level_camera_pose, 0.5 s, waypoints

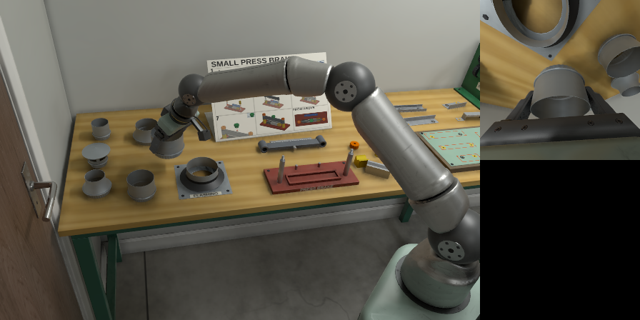R -169 679 935, -39 88 28, -59 0 -81, 90. Base. Camera 777, 3 62 78, 100 -5 0
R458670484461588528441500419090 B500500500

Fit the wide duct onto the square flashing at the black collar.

R481669473460588525446500416080
